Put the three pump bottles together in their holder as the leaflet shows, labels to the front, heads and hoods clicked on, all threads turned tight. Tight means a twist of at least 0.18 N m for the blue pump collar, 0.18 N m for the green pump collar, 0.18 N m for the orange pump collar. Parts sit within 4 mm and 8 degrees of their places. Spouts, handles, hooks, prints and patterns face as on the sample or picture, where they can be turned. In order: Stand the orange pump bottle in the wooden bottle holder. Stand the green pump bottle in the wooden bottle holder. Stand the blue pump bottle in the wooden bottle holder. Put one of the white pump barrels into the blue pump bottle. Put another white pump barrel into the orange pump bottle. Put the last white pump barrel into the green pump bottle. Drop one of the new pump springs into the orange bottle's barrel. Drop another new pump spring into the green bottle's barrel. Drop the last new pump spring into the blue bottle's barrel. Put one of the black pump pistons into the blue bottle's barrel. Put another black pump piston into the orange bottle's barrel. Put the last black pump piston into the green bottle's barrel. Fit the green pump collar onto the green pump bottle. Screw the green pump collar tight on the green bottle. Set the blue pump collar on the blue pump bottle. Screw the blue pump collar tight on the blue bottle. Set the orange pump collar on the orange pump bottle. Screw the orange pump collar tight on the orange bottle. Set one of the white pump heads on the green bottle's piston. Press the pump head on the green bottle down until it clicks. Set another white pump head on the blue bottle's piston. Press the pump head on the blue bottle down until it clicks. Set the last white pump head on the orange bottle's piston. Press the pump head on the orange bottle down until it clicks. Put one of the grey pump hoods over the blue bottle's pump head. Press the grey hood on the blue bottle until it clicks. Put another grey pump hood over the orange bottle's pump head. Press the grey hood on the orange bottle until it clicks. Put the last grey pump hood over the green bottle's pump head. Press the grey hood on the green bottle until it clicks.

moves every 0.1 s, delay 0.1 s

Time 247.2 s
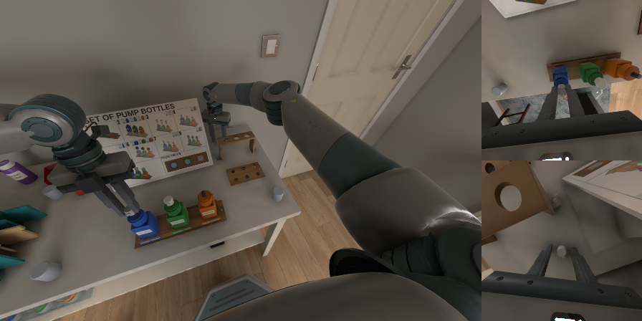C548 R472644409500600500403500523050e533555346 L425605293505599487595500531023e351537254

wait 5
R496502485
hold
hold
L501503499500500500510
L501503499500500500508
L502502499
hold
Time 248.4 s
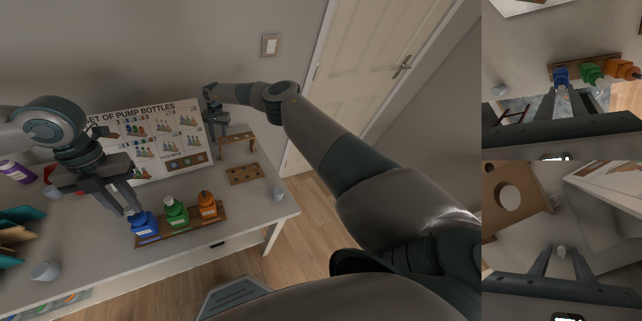C548 R472644409500600500403500523050e533555345 L425606292505599486595500531031e351537253

L503495498501500501500
L502488499
R495503483 L502484499503500501500
L502486500507500502500e501493500
L502490500510500503500
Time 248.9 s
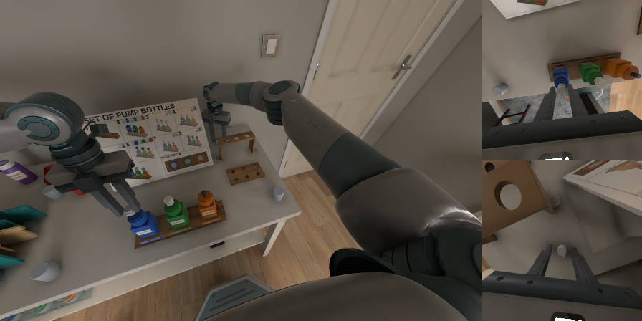C548 R472644409500600500403500523050e533555345 L425604292504599488595500531031e351536253

L502494500511500504500
L502496500509500503500
hold
R495503483
L502500499
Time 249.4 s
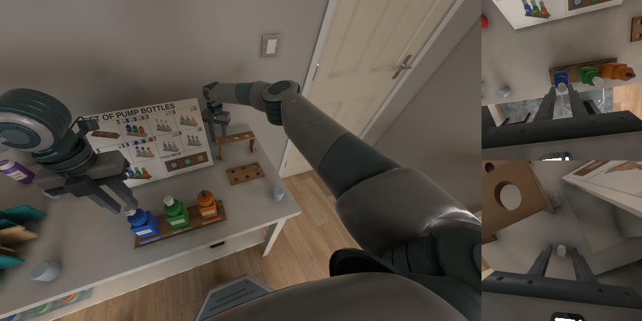C548 R472644409500600500403500523050e532555346 L425601293500600500595500531031e351532251

hold
hold
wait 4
L503500499500500500469
hold
hold
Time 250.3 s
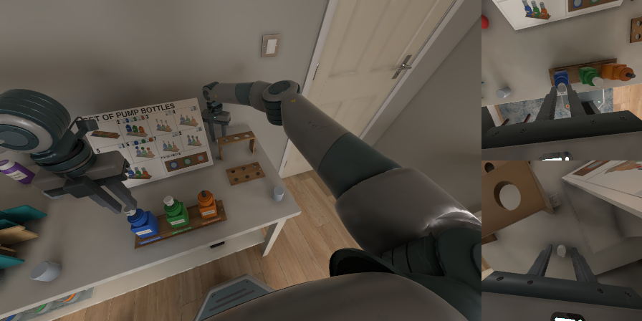C548 R472644409500600500403500523050e532555346 L425601293500600500595500531000e351532251

hold
L502502499
L502505499
L502509499
L502510499
L502511499
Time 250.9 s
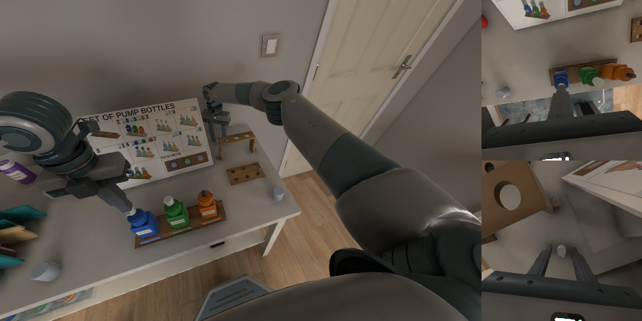C548 R472644409500600500403500523050e532555346 L425602293500600500595500531000e351533252

L501514498
L501517498
L501516499
L501517498
hold
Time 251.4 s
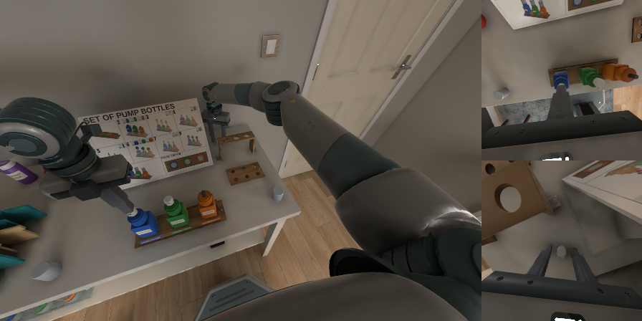C548 R472644409500600500402500522050e532555346 L425604293500600501595500531000e350534252

hold
hold
L501513499
L501508499
L501503499
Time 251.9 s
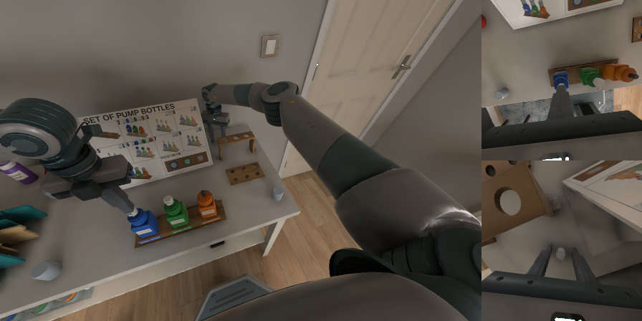C548 R471644408500600499402500521050e531556346 L425604294500600501595500531000e350535253

L501499498
L501497498
L502497498
R498501486
hold
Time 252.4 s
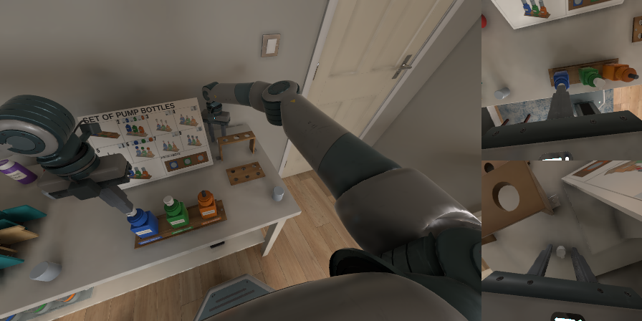C548 R472644409500600500403500523050e533555345 L425603293500600500595500531000e351534252

hold
hold
hold
R495503483499496500468 L502500499500500500540
L502500499500500500540
L502500499500500500540
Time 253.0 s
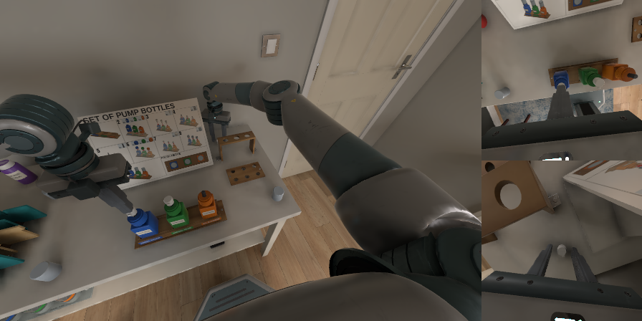C548 R472643409500600500403500523041e533555346 L425603293500600500595500531002e351534252

L502500499500500500532
hold
hold
R496498483499495499500 L501495498e502500503
R498490484 L498486497
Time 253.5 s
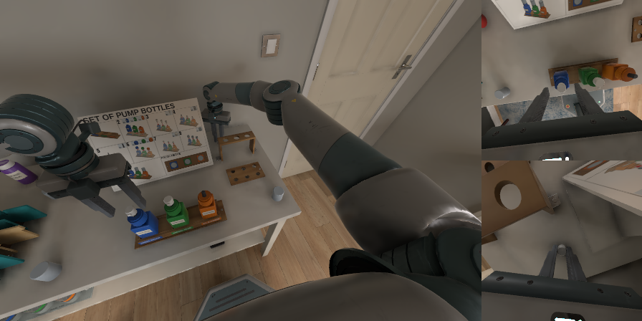C548 R472643409500600500403500523023e533555346 L425603293500600500595500531065e351534252

R508477486500492499500 L488479492499501500500
R523466488500489500500 L474475484498501500500
R538458490500485500500 L460479476497502499500
R549455488499482500500 L449487470497502499500e477511444
R554454484499479500500 L443497467497502499500
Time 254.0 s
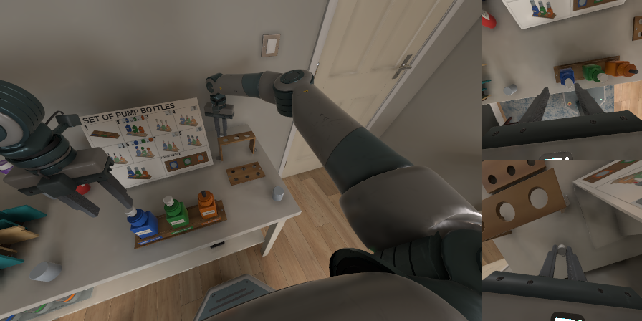C548 R479634410500600501401500517023e542547347 L419596289500600499595500530065e347531242

R557454481499478500500 L439506467497502500500
R558454479499478500500 L439513467496502500500
R558452479499478500500 L439520469496502500500
R557450478499478499500 L439524470496502500500
R554449475499478499500 L440528470496502500500
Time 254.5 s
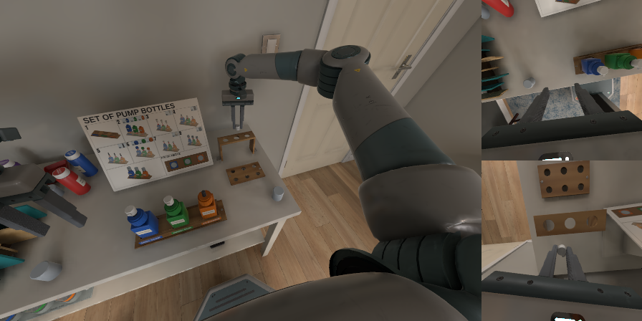C548 R500615404499600501401499488023e569534347 L395597278502600494596499527065e338539215

R550448470499477499500 L441530470496502500500
R547447466499476499500e536481486 L442532470497502500500
R542447461499475500500e533480485 L445535472497502500500
R537447458499475500500 L450540475497502500500
R531448454499475499500 L460543481497502500500
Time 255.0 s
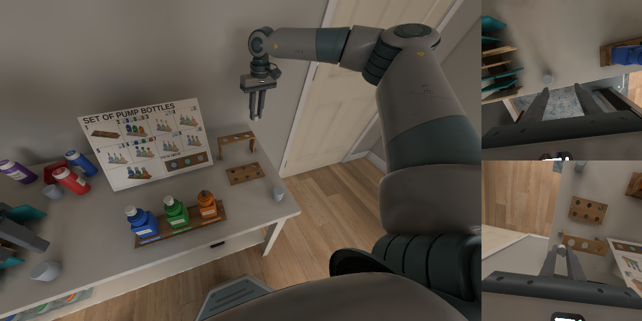C548 R518595394500600501409500458023e591524340 L372609267504599489597499525065e338549191

R525450453499475499500 L474545490
R519453450499474499500 L486542497
R513455449499474500500 L495536502500501501500
R508459447499474500500 L499526503
R502462446499474500500e500486494 L501515502
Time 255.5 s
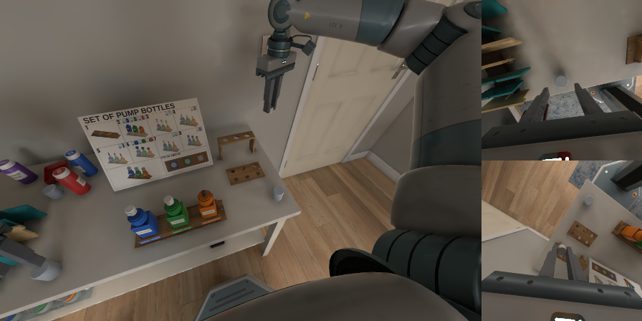C548 R528574374500600501431501428023e607515330 L361626263504599486597499523065e338553186

R496466445499475499500
R490470446499475499500
R487476449499476499500
R485482455499478500500
R487488463499482500500
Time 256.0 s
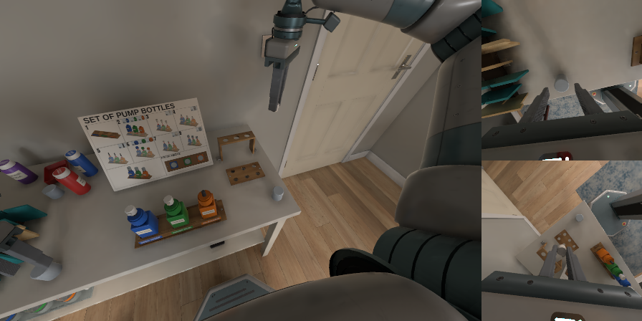C548 R526563356500600501456501410023e608510327 L361629264503599487597500522065e338553187

R489492471499486500500
R493494479499490500500
hold
hold
R500500497
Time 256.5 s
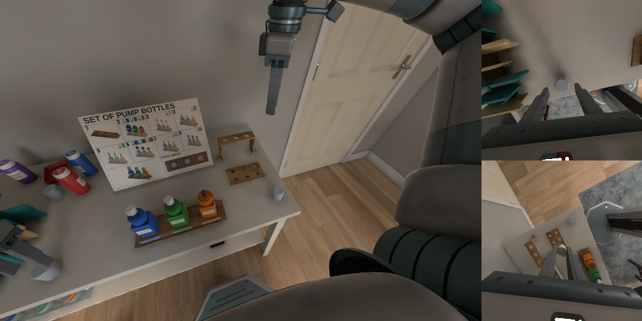C548 R522559345501600501474501404023e606507326 L361629264503599487597500522065e338553187

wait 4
L500500499
hold
hold
hold
R498500494500497501500
R494499488500494500500
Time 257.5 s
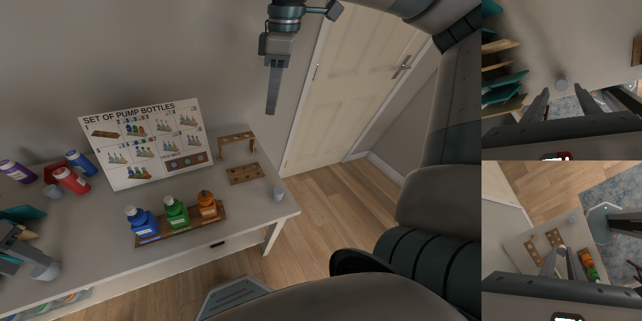C548 R522559345500600500475500403023e606507327 L361629264503599487597500522065e338553187

R490498481500490500500
R485497475500486500500e479496509
R480498469500482500500 L500501499
R475500464500479500500
R472503462500476501500
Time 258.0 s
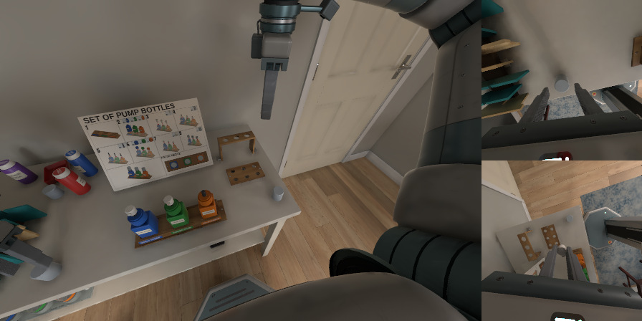C548 R516558337501600501491501400023e602505327 L361629264503599487597500522065e338553187

R470505462499475501500
R469508464499475500500
R469510466499475500500e459503517
R469513468499475500500e458505517
R469515470499474501500e459508517
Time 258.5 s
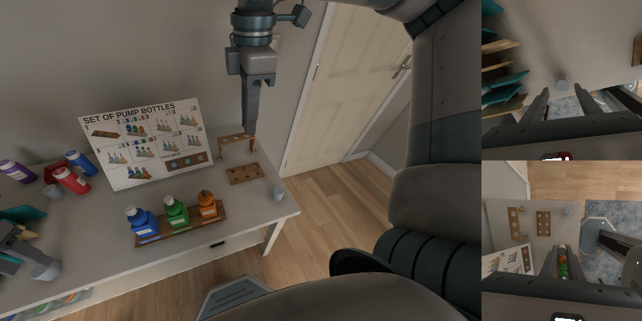C548 R503561323501600501527500404023e588502332 L361629264503599487597500522065e338553187

R470517473499474501500
R471518475500474501500
R472520477500474501500
R472520479500475500500
R473521481500475500500
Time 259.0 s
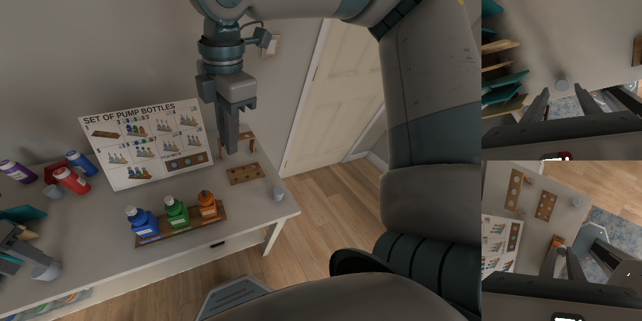C548 R491568314500600501559500419023e573504336 L361629264503599487597500522065e338553187

R474522482500475500500
R475523484500474501500
R476524485500474501500e466526513
R477525487500474501500e468527512
R478525488500475500500
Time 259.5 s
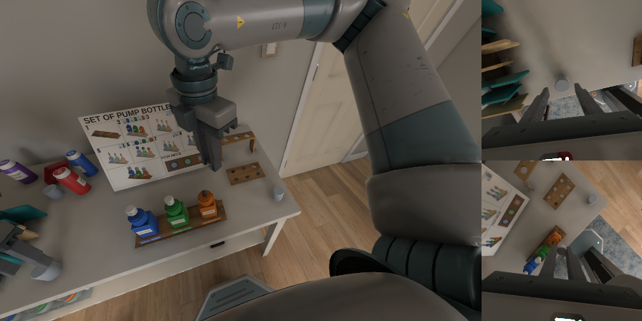C548 R482576308500600501581500441023e562508340 L361629264503599487597500522065e338553187

R480526490500475500500
R481527492500475500500
R484527495500475500500
R487527497500477500500
R491528501500481501500
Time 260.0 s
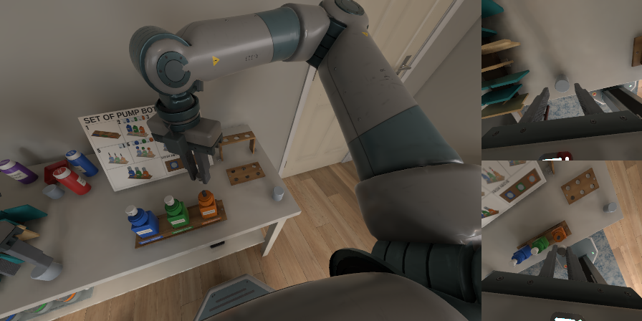C548 R475586306501600501596500471023e550516342 L361629264503599487597500522065e339553187

R495529504500486501500
R498529506
R500527507500496500500
R501520505500498500500
hold
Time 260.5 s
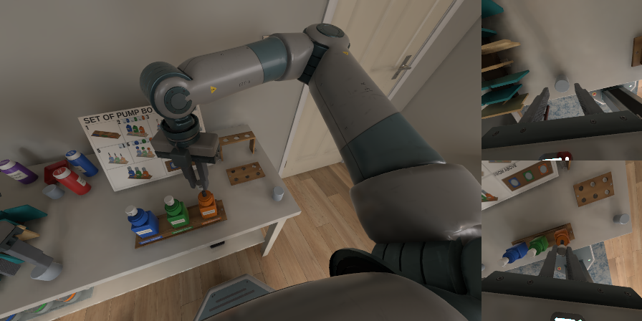C548 R472597308500600500599500486023e547525345 L361629264503599487597500522065e339553187

hold
hold
hold
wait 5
R501506498500501500500e501509502 L502507499
R502511498500502500500e503512503 L503515499
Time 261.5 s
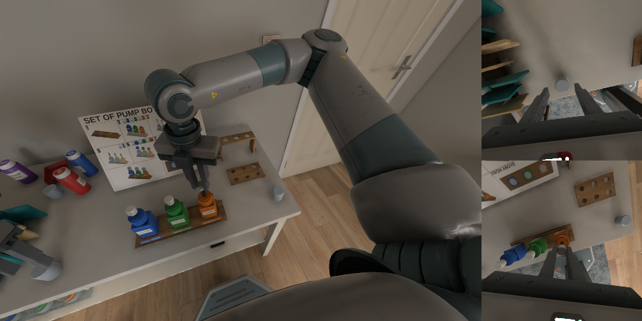C548 R473599308500600500599500487023e548528346 L361629264503599487597500522065e339553187

R502514498 L503521498e497502522
R501513499 L502522497
R500512499 L502520497
R501512498 L502518496
R501511498 L502513497
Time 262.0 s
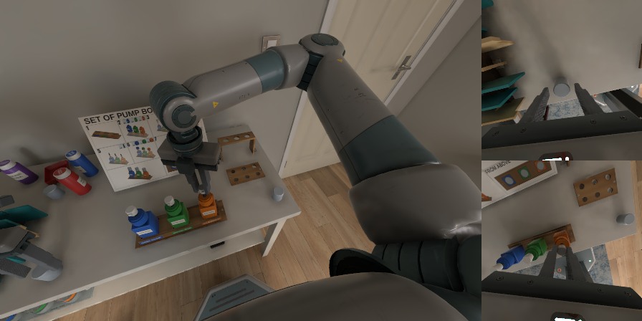C548 R473605308501600500599499485023e547530346 L362638263503599487597500522065e338554188

R501509499
R501507499
R501506499 L501501499
hold
hold
R501505498500500500510
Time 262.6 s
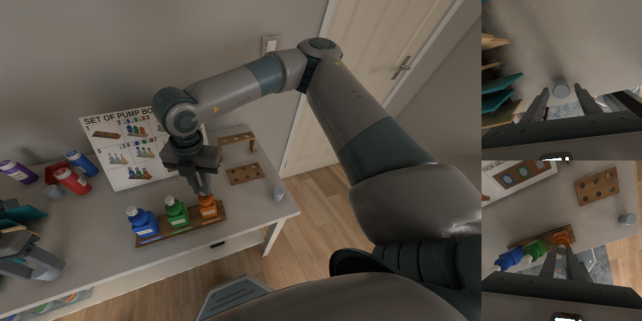C548 R473606309500600501599500485023e547532347 L362640263503599487597500522065e338555188

R501505498500500500508
hold
hold
R501498498
R501493498
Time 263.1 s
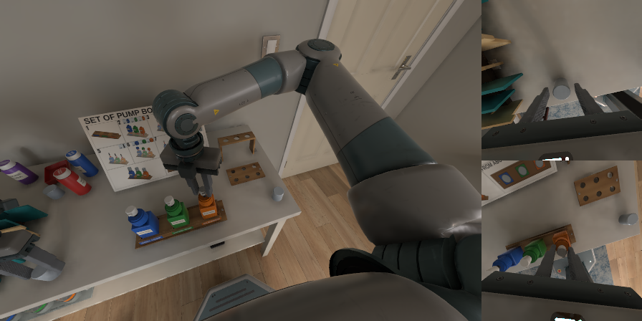C548 R473607308501600501599500485031e547532347 L362640263503599487597500522065e338555188

R501488499
R501485500
R501485500
R501489500
R501494499
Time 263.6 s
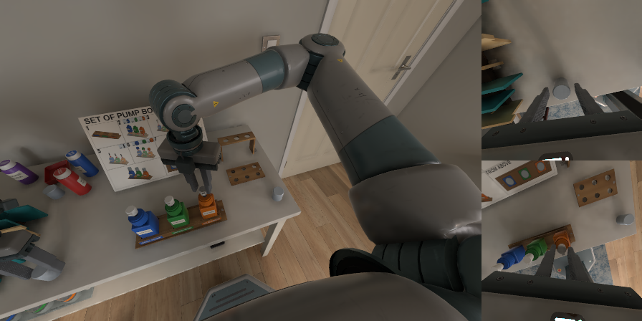C548 R473603309500600501599500485031e547530346 L362640263503599487597500522065e338555188

hold
hold
hold
R501500498499500500469
hold
hold
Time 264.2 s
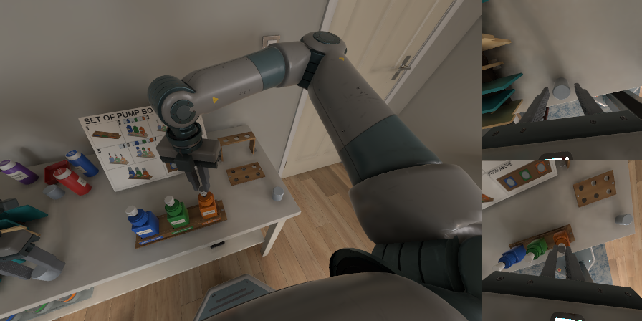C548 R473602309501600500599499485004e548529346 L362640263503599487597500522065e338555188

R501500498500500501500
R501501498
R501504498
R501507499
R501510499
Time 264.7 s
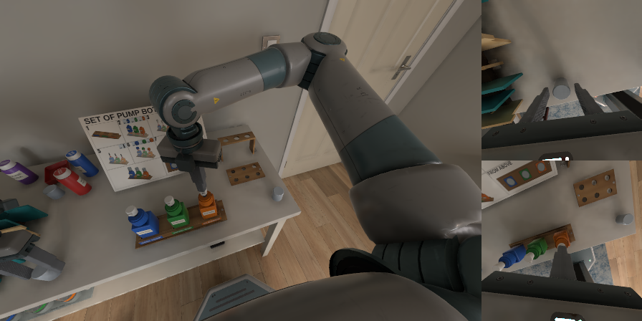C548 R473602309500600500599500485000e548529346 L362640263503599487597500522065e338555188

R501511499
R501514498
R501517499
R501518499
R501517499
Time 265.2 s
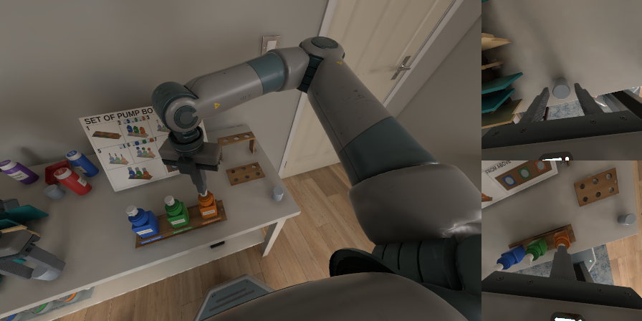C548 R472604309499600500599501485000e548531347 L362640263503599487597500522065e338555188

R502517499
R502517499
R502517499
R502516499
R502512499
R502506499
R502502499
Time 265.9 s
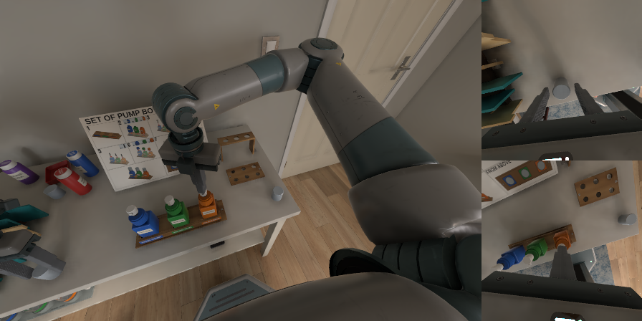C548 R472604310499600500599501485000e548532347 L362640264503599487597500522065e338555189

R502498499
hold
R501498498
hold
hold
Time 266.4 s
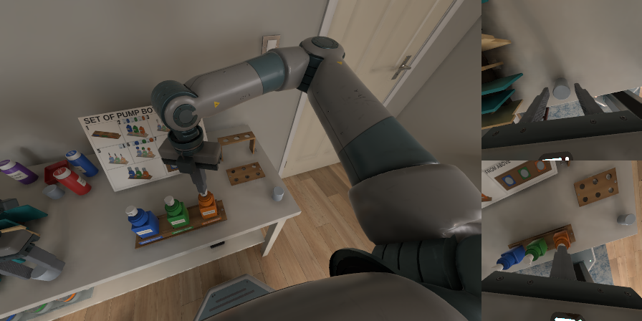C548 R473604309500600500599500485000e548531346 L362639263503599487597500522065e338555187

hold
hold
R501500499500500500540 L501501499500500500472
R501500498500500500540
R501500498500500500540
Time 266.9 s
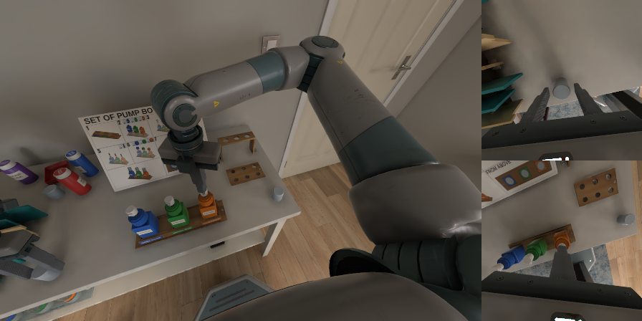C548 R473603309500600500599500485000e548531346 L362640263503599487597500522042e338555188

R501501498500500500540
R501501498500500500540
R501501499500500500540
R501501499500500500539
hold
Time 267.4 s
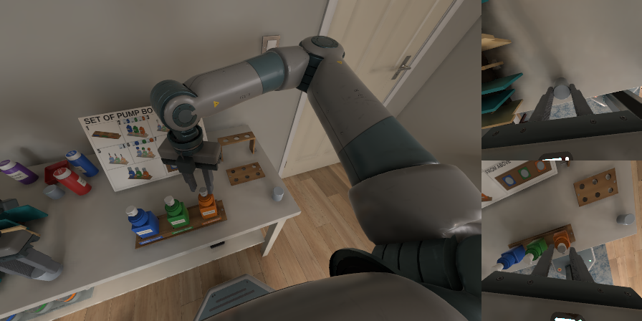C548 R473603309500600500599500485055e548531346 L362640263503599487597500522042e338555188

hold
R501500498
R501498498 L501499499
R503490499 L502491500
R507481500500499500500 L504480501
R518475504499498500500e523492499 L512465504
R530475507498497500500 L522453508
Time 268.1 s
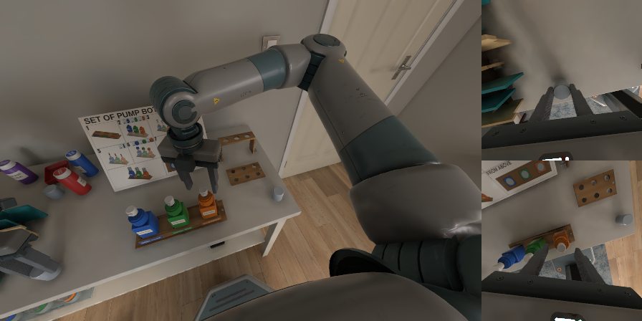C548 R473601309500600500599500485067e549529346 L362638263503599487597500522042e339554187

R546484512497496500500 L533445512
R558493515497496500500 L540441516e497482548
R565503517497495500500 L546442517499500500500
R568509517496495500500 L549442518
R569515516496495500500e578529490 L551444518
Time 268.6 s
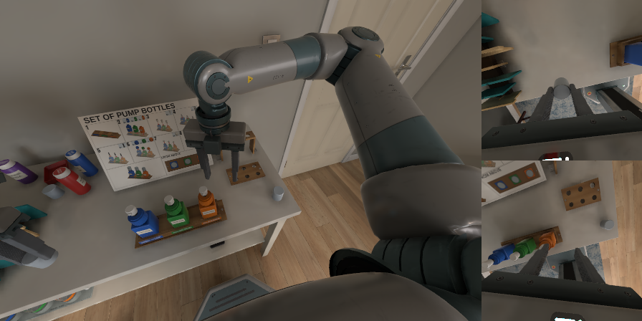C548 R490594314500600497600500490067e569527346 L373617268503599487597500522042e338549195

R569518515497495500500e577529485 L552445519
R568522514497495500500e574532481 L553447520
R567526513497495500500e570533477 L555448520
R565530513496495500500e565535474 L556449522
R562535513496495500500e559535472 L558452523
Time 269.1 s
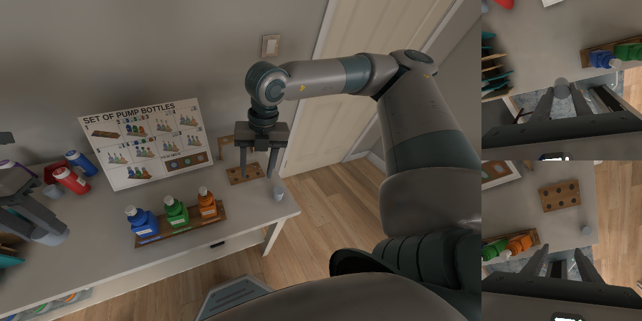C548 R516601321500600492600500497067e600537339 L393595276503599487597500522042e339538216

R556541513497495500500e552534472 L560456526
R549546513497495500500e540532476 L561464528e531467573
R534547512498496500500 L557479528
R520545511 L549495527
R509540508499498499500 L535516522
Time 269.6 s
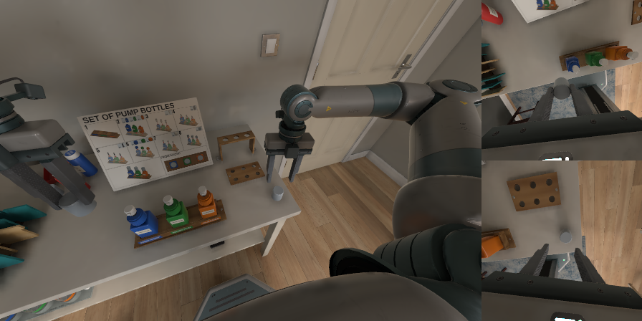C548 R536616326500599487600501504067e622549327 L415579287503599486597501522042e347523240

R502532505500499499500 L522531516
R499521503 L511536510
L505533505
L502523502
hold
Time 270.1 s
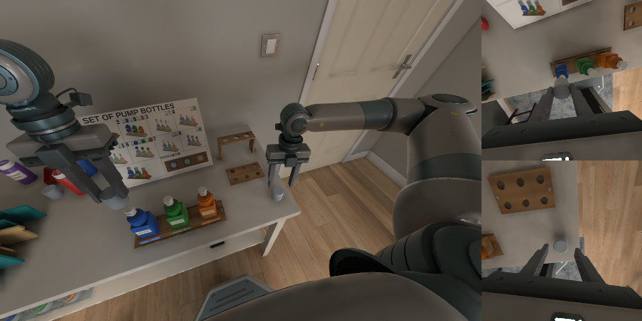C548 R538628329501599486600500505067e624555326 L424588293503599486597500522042e352526252

hold
hold
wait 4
R499500498
hold
hold
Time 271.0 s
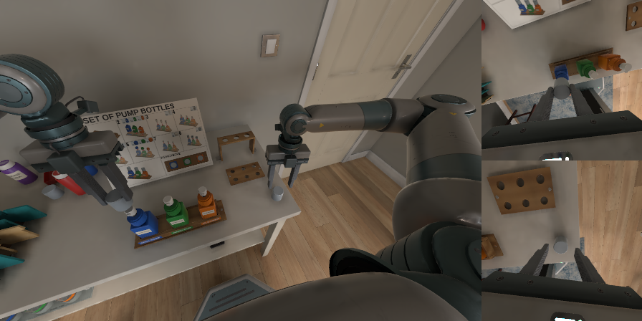C548 R538629329501599486600500505067e623555326 L424591294503599486597500522042e352528253

hold
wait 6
R499509497 L502503496e502504506
R499517495 L504507493501500500500
R499522494 L504511493
R500523494 L503514495
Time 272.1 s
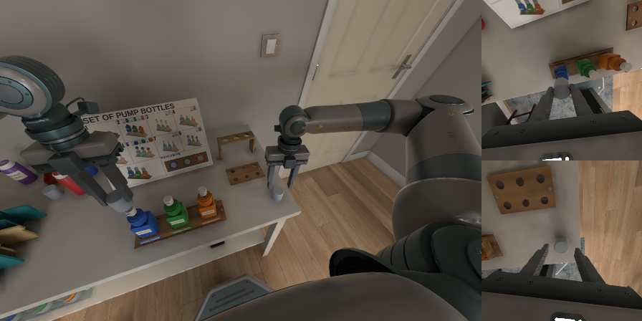C548 R538631328501599486600500505067e623556326 L424592293503599486597500522042e352528253

R500522495 L502516497
R500520495 L501518498
R500514496 L501518498
R500508497 L500518499
L500518499
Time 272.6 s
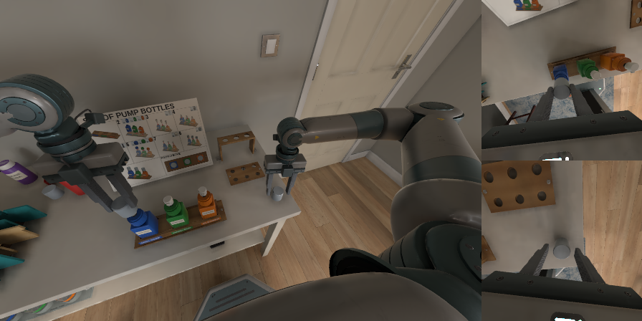C548 R538639327501599486600500505067e622560326 L425598292503599487597500522042e351531253

L501517499
L501516499
L501513499
L501509498
L501505498
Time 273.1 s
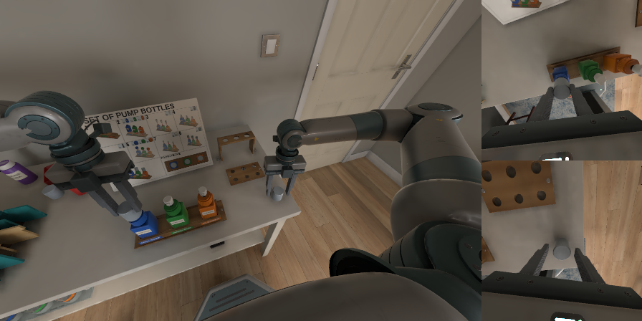C548 R538639327501599486600500505067e623560326 L425605293503599487597500522042e351536254

hold
hold
L501501499500500500510
L501501499500500500508
L501499499e502501505
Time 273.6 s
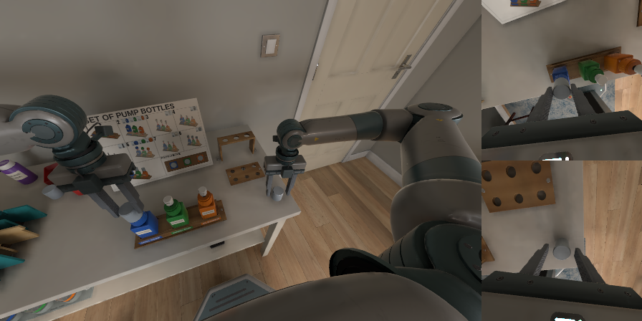C548 R538639327501599486600500505067e622561326 L425606292503599487597500522052e351536254

L500492499
L500484499502500500500
L501483499505500501500
L501486499509500502500
L501492499510500503500
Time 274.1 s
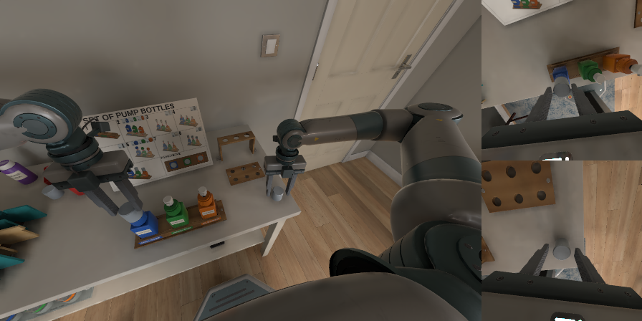C548 R538639327501599486600500505067e622560326 L425602292503599489597500523050e351533253

L501495500510500502500
hold
hold
hold
L501500499501500500500
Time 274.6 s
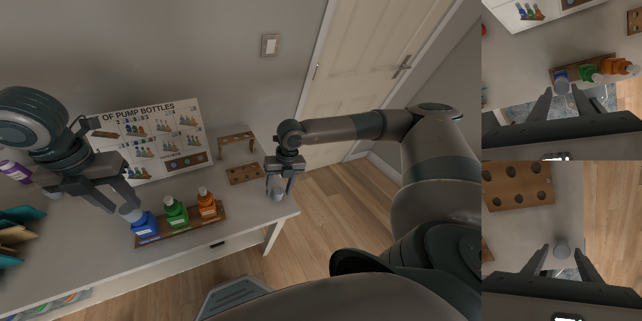C548 R538639327501599486600500505067e622561327 L425600293500600499597500522050e350531251

hold
hold
L501500498500500500460
hold
hold
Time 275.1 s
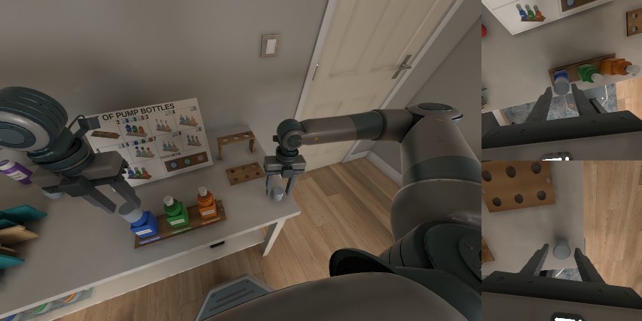C548 R538639327501599486600500505067e622561327 L425600293500600500597500522045e350531251

hold
L501501499
L500504499
L500508499
L500511498
